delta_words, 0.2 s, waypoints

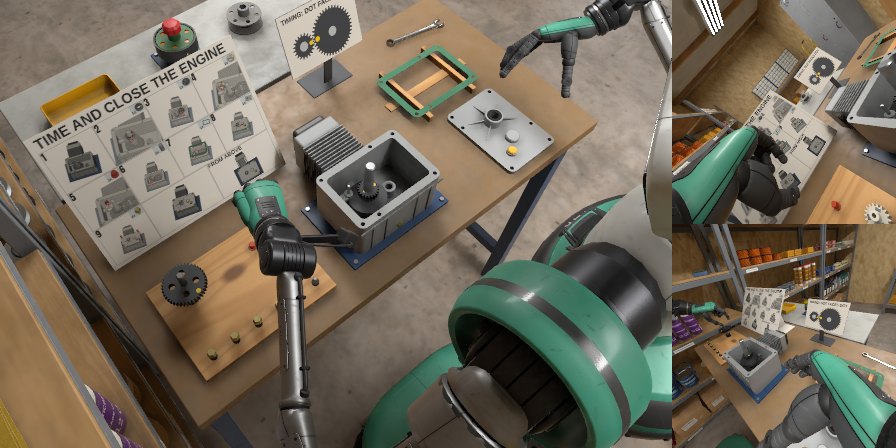R 376 798 771, -31 71 -64, -90 0 44, 96, tips 15 -12 123, 21 106 124, 4 106 125, -13 107 122, -28 104 102. L -124 856 519, -28 90 32, 19 38 -90, 20, tips 15 -22 124, 15 -71 125, 6 -43 74, -10 -40 66, -21 -40 59. Base. Camera 1926, 0 87 50, 100 0 0

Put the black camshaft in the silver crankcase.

R right 0 tipaway 0t500500500i500500500m500500500r500500500 L left 43 down 9 near 23 tipnear 5 ccw 2 tipright 3 close 1t499498499i500503499m500499499r500500499l499500499
